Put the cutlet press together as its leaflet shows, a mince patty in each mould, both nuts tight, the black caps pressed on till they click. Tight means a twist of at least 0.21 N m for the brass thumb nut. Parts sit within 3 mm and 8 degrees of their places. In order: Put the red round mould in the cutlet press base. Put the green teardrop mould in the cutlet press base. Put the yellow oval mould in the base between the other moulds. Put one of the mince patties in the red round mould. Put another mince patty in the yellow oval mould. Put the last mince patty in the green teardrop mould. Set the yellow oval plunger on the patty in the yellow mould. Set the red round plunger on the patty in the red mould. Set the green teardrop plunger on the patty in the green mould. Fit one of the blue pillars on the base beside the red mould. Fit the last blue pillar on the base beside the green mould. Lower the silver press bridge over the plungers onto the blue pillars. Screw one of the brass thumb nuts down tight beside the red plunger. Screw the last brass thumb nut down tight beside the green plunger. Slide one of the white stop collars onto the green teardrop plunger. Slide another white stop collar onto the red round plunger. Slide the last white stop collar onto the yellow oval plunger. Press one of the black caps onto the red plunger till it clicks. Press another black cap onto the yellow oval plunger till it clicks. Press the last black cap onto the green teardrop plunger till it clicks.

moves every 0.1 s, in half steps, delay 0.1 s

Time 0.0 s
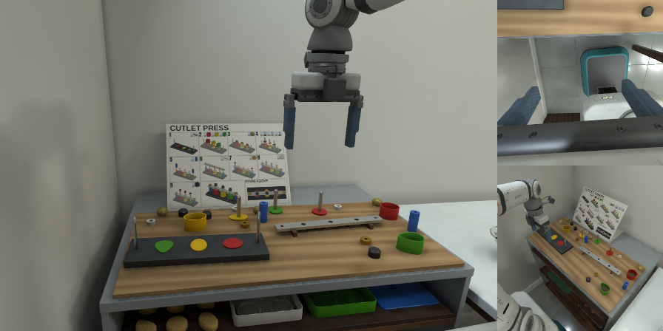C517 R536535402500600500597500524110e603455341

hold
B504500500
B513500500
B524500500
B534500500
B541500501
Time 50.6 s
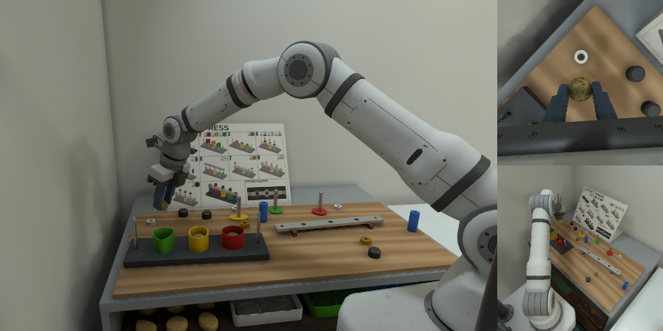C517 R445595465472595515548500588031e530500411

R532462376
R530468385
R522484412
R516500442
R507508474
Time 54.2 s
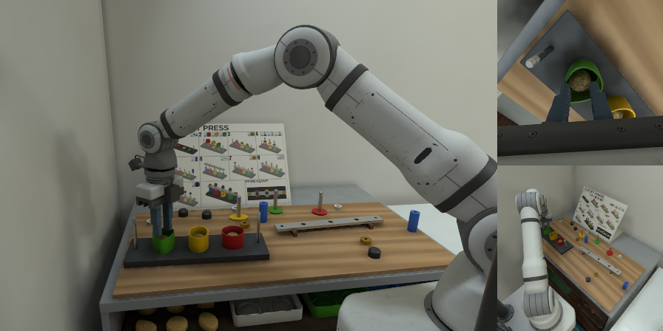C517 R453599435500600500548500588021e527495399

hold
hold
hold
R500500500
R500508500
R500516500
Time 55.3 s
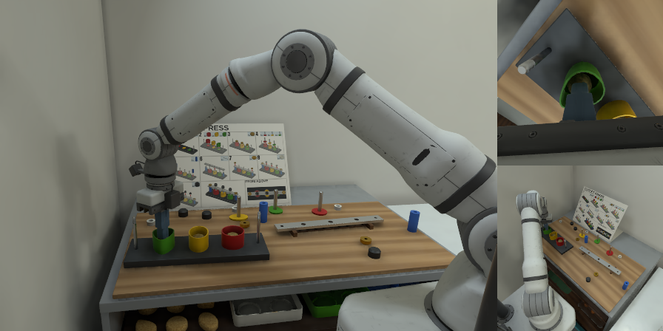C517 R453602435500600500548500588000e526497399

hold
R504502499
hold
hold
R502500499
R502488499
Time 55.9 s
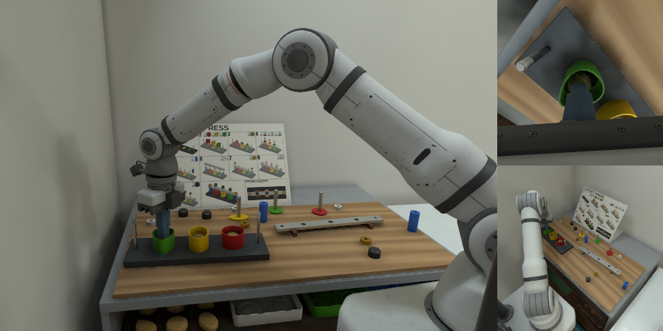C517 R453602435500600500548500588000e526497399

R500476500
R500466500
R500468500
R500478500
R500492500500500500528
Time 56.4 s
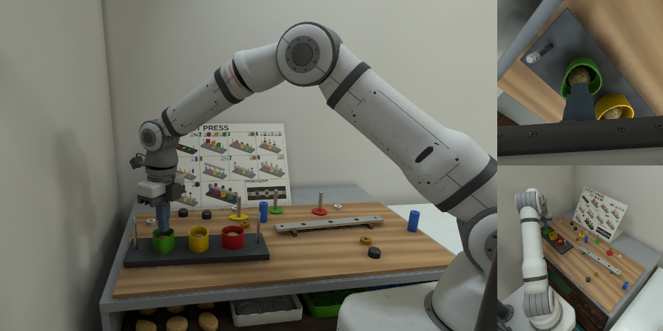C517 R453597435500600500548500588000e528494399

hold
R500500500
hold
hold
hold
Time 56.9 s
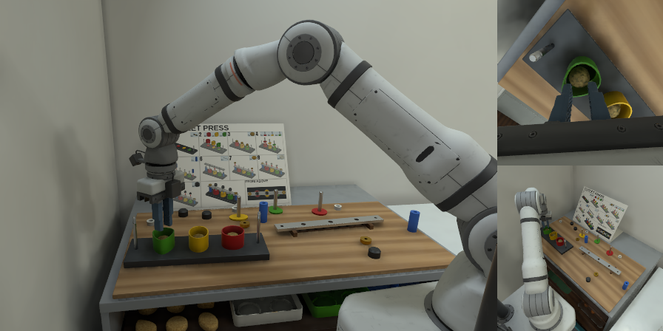C517 R453596435500600500548500588025e528494398

hold
hold
R513488513500510500500
R526478530500524500500
R546476555500542500500
R559480576500556500500
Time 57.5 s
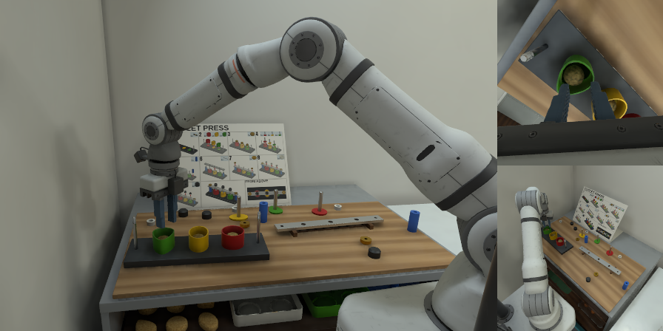C517 R456594437500600500555500584028e530492399

R570484590500566500500
R577488595500572500500
R580490595500574500500
R580492595500574500500
R578492596499574498500
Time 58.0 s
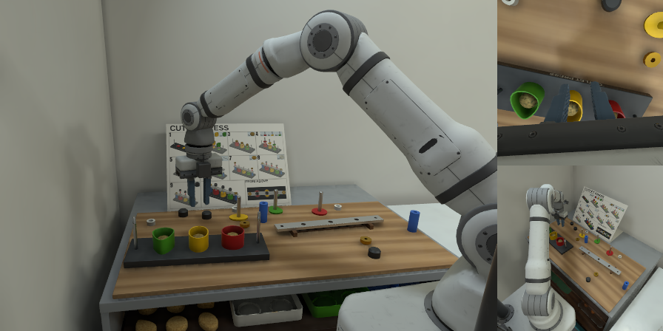C517 R474590460500600500592501539028e540488409

R576494598499572498500
R572500591500568500500
R566504581500562500500
R548510559502546499500
R531516537502528499500
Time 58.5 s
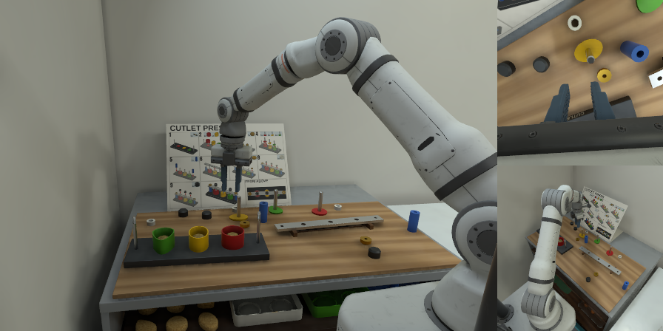C517 R493589484499600499597500477028e549490421

R512512516502514499500
hold
R500498500500500500500
hold
hold
R502524499
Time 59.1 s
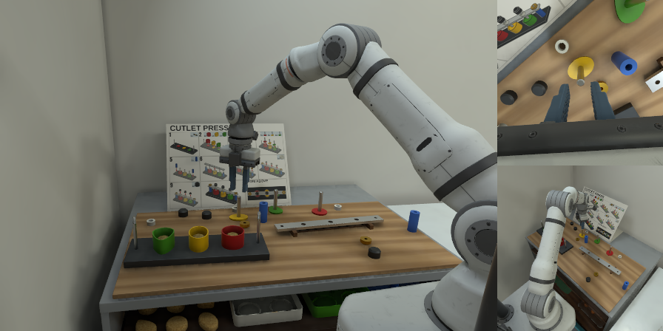C517 R497591489500600499593500464028e550491424

R502546499
R500556500
R500546500
R500526500
hold
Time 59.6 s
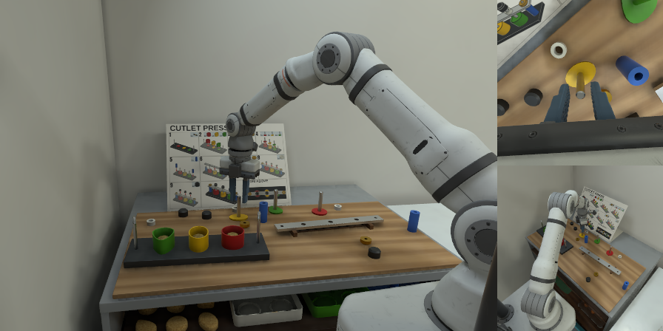C517 R497601489500600499593500464028e548495426

R500500500
R502500499502500499472
hold
hold
R500500500
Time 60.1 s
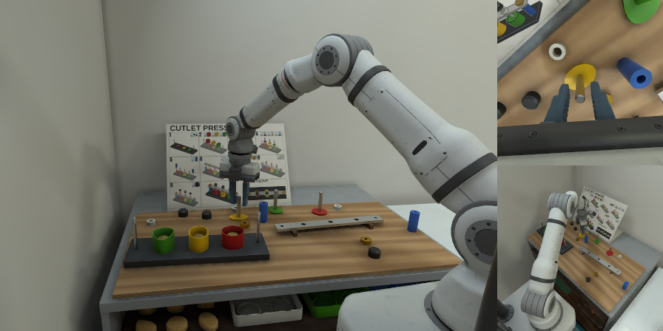C517 R497602489500600500593500464025e548496426

hold
hold
hold
hold
R498480494501496502500
R493460485501488502500
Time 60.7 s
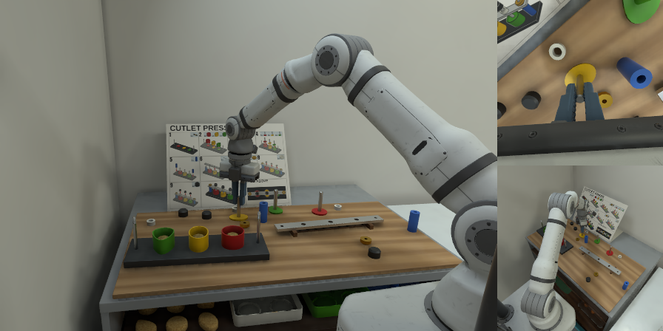C517 R497601489500600500594500465011e548495426

R482448458500464500500
R470450432499440498500
R461456414499426498500
R458458408500420500500
R458462408500418500500
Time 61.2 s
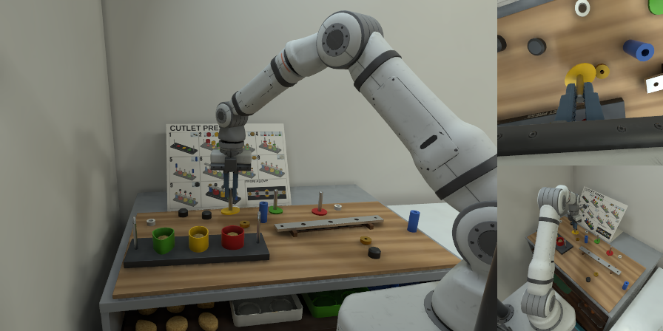C517 R490590474500600500600500509011e548487417

R458464408500418500500
R457466406499420498500
R458468408499420498500
R461472411500422500500
R464480419498428501500
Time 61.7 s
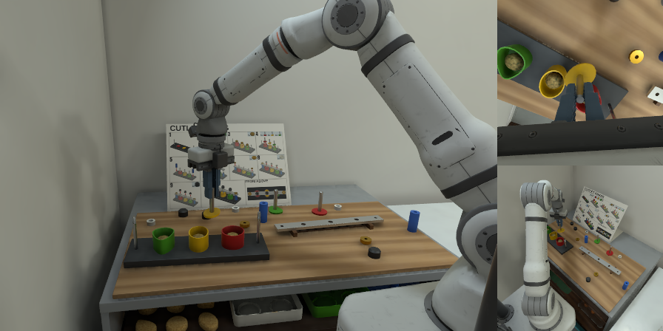C517 R479581450500600500568499574011e547479403

R472492438498444501500
R481504459500464500500
R490508480500482500500
hold
hold
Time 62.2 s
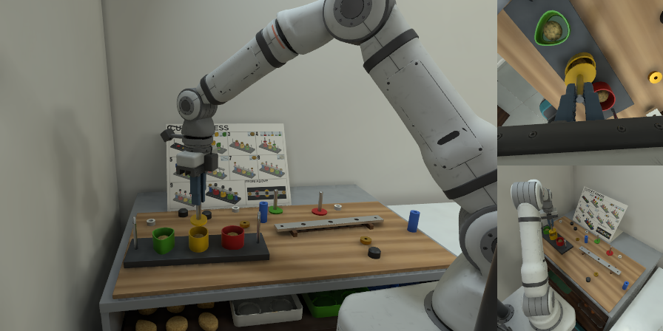C517 R474580438500600500536500593011e545477396

hold
hold
R500518500
R498536501499502498500
R498540501
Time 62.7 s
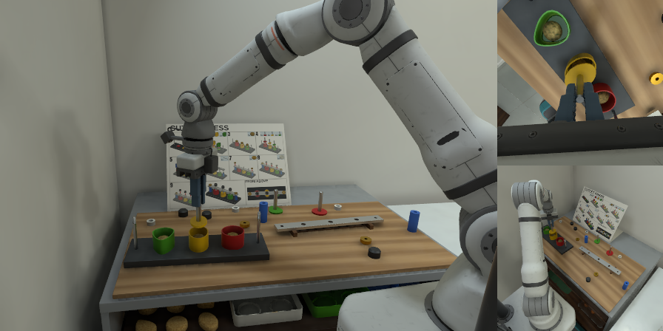C517 R474583438500600500537500593011e545478396

R498530501
R503524500
R502520499
R500512500
R500504500
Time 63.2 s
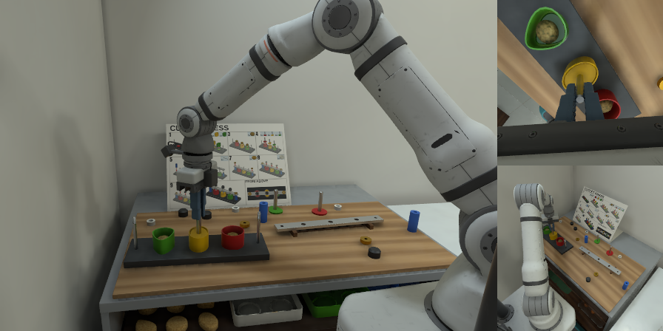C517 R474590438501600500537500593011e542481398

hold
hold
R500502500500500500517
hold
hold
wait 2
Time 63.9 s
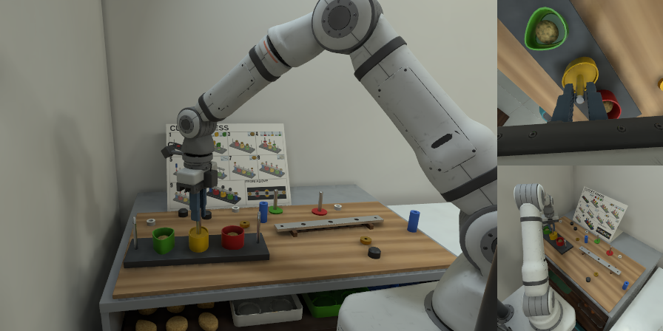C517 R474591438500600500537500593025e542481398

hold
R500488500
R500468500
R503440500
R505414503
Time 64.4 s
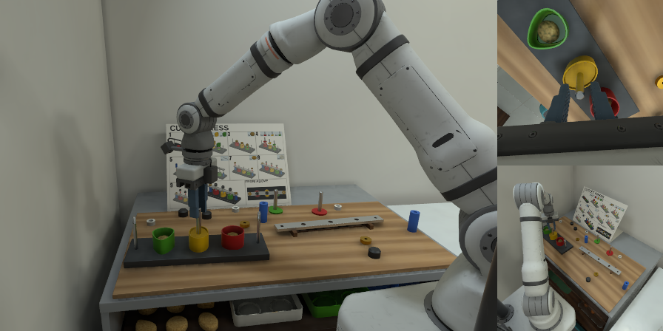C517 R474586438500600500537500593028e543480398

R529418521500502500500
R567450549500506500500
R595486570500508500500
R606504577500508500500
R605510575500508500500
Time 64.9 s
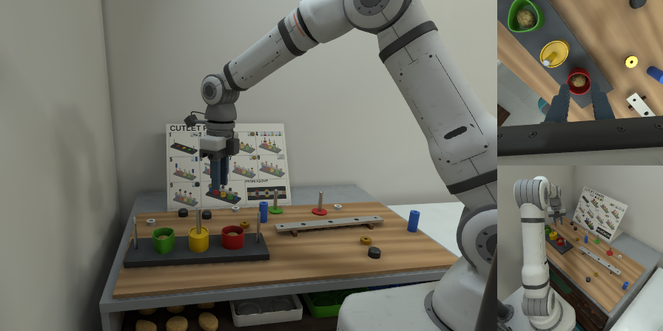C517 R489573449500600500541500591028e554473397

R605514575500508500500
R605518575502508499500
R605518575500508497500
R603518577500510497500
R603520577500510500500
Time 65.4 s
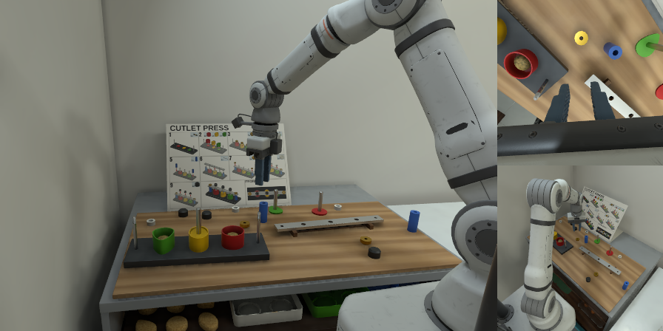C517 R516577469500600499548501588028e565470405

R605522575500508500500
R604522574502508499500
R602524575502508499500
R602526575502508499500
R601526573502508499500
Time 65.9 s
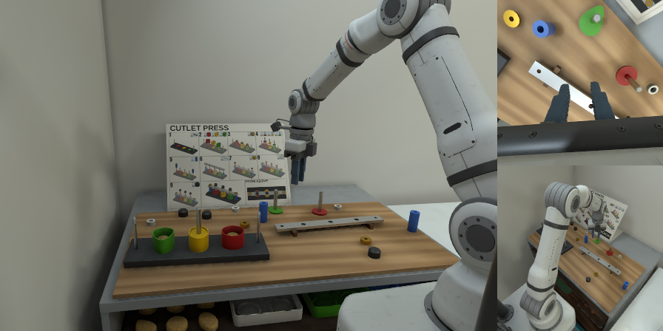C517 R543583489499600499555501584028e575473416

R594526568502508499500
R576526555502506499500
R552526538
R527520522500502500500
R509510508
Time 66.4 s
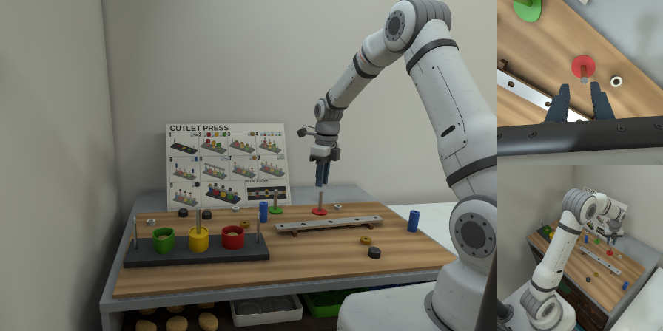C517 R562590503500600500559501581028e582479427

hold
R500498500502500499500
R500498500
hold
R500514500
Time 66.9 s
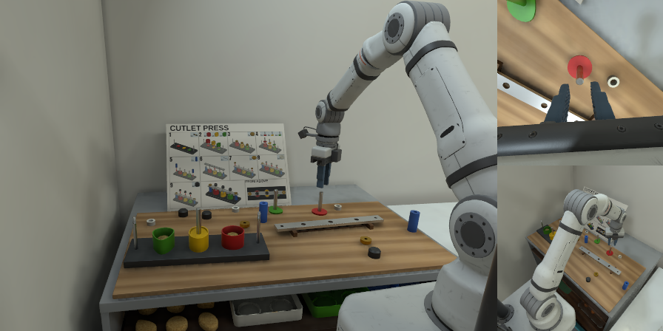C517 R563591504500600500559500581028e583480428

R498536501
R498552501
R498552501
R502538499
R502518499
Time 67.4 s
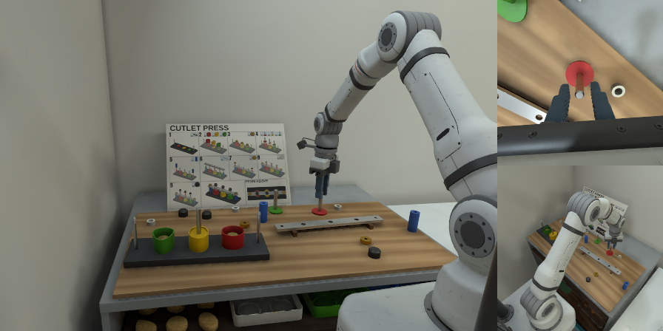C517 R563601504500600500559500581028e581484432

hold
hold
R500498500500500500472
R500500500
hold
hold
